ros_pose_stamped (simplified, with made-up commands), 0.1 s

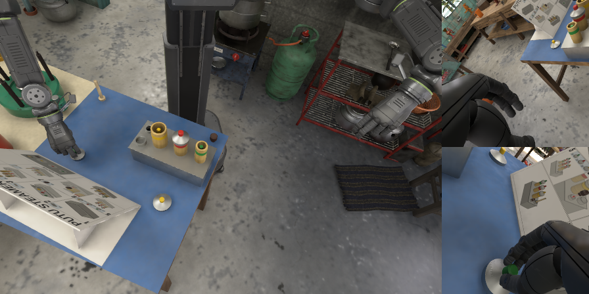R 374 -454 37, 1 0 -100, 94 34 1, 10, tips 13 27 104, 20 49 105, 6 51 106, -8 34 53, -18 33 48. L 605 318 348, 0 1 -100, -42 91 1, 32, tips 13 -17 105, 20 -62 105, 5 -62 105, -8 -34 56, -18 -33 50. Base. Camera 869 -176 805, -48 23 -84, 22 97 14
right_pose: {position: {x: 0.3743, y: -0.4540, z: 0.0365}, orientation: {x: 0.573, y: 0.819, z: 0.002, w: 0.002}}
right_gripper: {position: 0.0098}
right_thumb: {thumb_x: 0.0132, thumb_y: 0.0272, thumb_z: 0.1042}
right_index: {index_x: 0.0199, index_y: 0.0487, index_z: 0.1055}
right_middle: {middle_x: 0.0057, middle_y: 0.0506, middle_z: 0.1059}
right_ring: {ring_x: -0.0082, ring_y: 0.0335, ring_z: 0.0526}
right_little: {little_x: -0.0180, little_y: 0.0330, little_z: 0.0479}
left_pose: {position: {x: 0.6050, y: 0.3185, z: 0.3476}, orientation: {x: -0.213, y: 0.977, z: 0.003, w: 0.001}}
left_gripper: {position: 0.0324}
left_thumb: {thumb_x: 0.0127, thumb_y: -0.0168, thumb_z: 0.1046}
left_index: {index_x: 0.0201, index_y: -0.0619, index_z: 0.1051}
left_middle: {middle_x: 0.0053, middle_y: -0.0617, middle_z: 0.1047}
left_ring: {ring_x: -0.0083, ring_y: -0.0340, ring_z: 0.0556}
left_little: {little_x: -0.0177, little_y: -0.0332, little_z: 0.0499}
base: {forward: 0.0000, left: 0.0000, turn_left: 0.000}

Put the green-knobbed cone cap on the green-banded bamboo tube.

right_pose: {position: {x: 0.3751, y: -0.4522, z: 0.0601}, orientation: {x: 0.573, y: 0.820, z: 0.003, w: 0.002}}
right_gripper: {position: 0.0000}
right_thumb: {thumb_x: 0.0137, thumb_y: 0.0323, thumb_z: 0.1026}
right_index: {index_x: 0.0193, index_y: 0.0466, index_z: 0.1047}
right_middle: {middle_x: 0.0055, middle_y: 0.0474, middle_z: 0.1044}
right_ring: {ring_x: -0.0082, ring_y: 0.0343, ring_z: 0.0512}
right_little: {little_x: -0.0170, little_y: 0.0330, little_z: 0.0464}
left_pose: {position: {x: 0.6048, y: 0.3186, z: 0.3477}, orientation: {x: -0.213, y: 0.977, z: 0.002, w: 0.000}}
left_gripper: {position: 0.0321}
left_thumb: {thumb_x: 0.0128, thumb_y: -0.0169, thumb_z: 0.1046}
left_index: {index_x: 0.0201, index_y: -0.0622, index_z: 0.1051}
left_middle: {middle_x: 0.0054, middle_y: -0.0616, middle_z: 0.1047}
left_ring: {ring_x: -0.0084, ring_y: -0.0337, ring_z: 0.0556}
left_little: {little_x: -0.0179, little_y: -0.0332, little_z: 0.0496}
base: {forward: 0.0000, left: 0.0001, turn_left: 0.000}
